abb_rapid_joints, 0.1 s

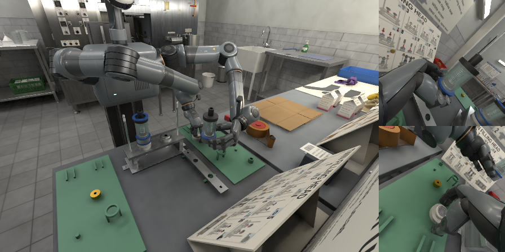R joints 109 -2 -95 86 -113 77 -63, 355 222 26, 0 0 -100, 100 0 0, 64, tips 17 7 124, 27 87 125, 6 87 125, -13 40 67. L joints 75 81 -111 100 28 51 126, 527 145 156, -41 -89 -21, -91 42 1, 46, tips 16 -14 123, 26 -77 125, 6 -76 124, -14 -43 56. Torso joints 586. Base. Camera 891 -209 527, -68 49 -55, 56 83 4
T_ROB_R: MoveAbsJ [108.8,-1.7,-95.0,86.3,-112.6,77.3,-63.0], vmax, fine, tool0;
T_ROB_R: g_MoveTo 63.8;
T_ROB_R: Set_thumb [16.6,6.7,123.6];
T_ROB_R: Set_index [27.2,86.9,124.8];
T_ROB_R: Set_middle [5.6,87.1,124.6];
T_ROB_R: Set_ring [-13.1,40.4,66.7];
T_ROB_L: MoveAbsJ [75.1,80.6,-110.5,100.2,28.1,51.2,125.8], vmax, fine, tool0;
T_ROB_L: g_MoveTo 46.0;
T_ROB_L: Set_thumb [16.3,-14.3,123.4];
T_ROB_L: Set_index [26.3,-77.3,124.8];
T_ROB_L: Set_middle [5.6,-76.3,124.4];
T_ROB_L: Set_ring [-13.5,-42.6,56.3];
Set_torso [585.8];
Set_base [0.0,0.0,0.0];

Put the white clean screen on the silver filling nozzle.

T_ROB_R: MoveAbsJ [108.9,-1.7,-94.9,86.5,-112.6,77.3,-62.9], vmax, fine, tool0;
T_ROB_R: g_MoveTo 62.8;
T_ROB_R: Set_thumb [16.7,9.2,123.6];
T_ROB_R: Set_index [27.0,84.6,124.8];
T_ROB_R: Set_middle [5.6,84.7,124.6];
T_ROB_R: Set_ring [-13.2,40.4,66.1];
T_ROB_L: MoveAbsJ [75.1,80.8,-110.5,100.4,28.1,51.2,125.9], vmax, fine, tool0;
T_ROB_L: g_MoveTo 31.0;
T_ROB_L: Set_thumb [20.5,-33.3,120.4];
T_ROB_L: Set_index [25.4,-66.5,122.5];
T_ROB_L: Set_middle [5.6,-68.1,122.3];
T_ROB_L: Set_ring [-13.3,-41.9,56.8];
